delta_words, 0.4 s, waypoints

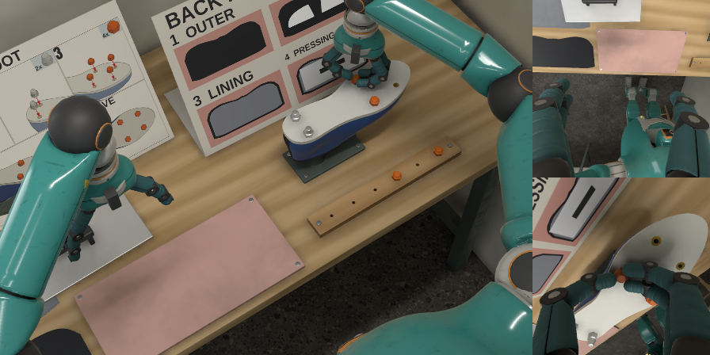R 120 1248 971, 0 100 0, 97 1 -23, 7, tips 0 -14 129, 12 10 131, -12 10 132. L -246 1028 559, 0 100 0, 86 0 52, 126, tips 0 75 145, 12 -74 147, -12 -74 147. Base. Camera 1386, -3 85 52, 100 4 0

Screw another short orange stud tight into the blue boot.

R away 1 ccw 2 open 2t500498500i500502500m500502500 L right 0
